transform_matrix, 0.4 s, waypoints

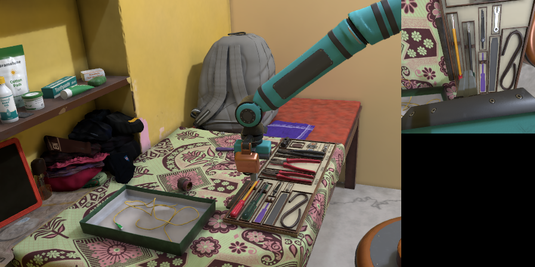R 544 -304 99, -1 0 -100, -86 52 0, 0. Base. Camera 931 830 725, -18 -91 -36, -97 23 -8
matrix: -0.515 -0.857 -0.007 0.544 -0.857 0.515 -0.004 -0.304 0.007 0.004 -1.000 0.099; gripper: 0.000
base: 0.000 0.000 0.000

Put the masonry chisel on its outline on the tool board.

matrix: -0.611 -0.792 0.000 0.572 -0.792 0.611 0.004 -0.361 -0.003 0.003 -1.000 0.052
